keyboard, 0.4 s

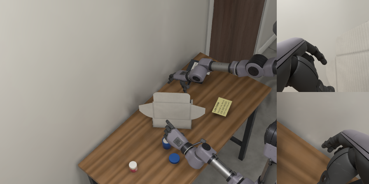R 107 1638 1458, -11 99 9, -74 -14 66, 96, tips 15 -12 123, 26 105 124, 5 106 125, -16 106 122, -40 102 103. L 47 1527 1093, -30 38 87, 64 76 -12, 32, tips 15 -14 124, 23 -78 126, 5 -44 74, -11 -40 66, -27 -37 60. Base. Camera 1702, -6 75 66, 100 8 0

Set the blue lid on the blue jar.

L> d23 f27 w8 k19 e14 j6
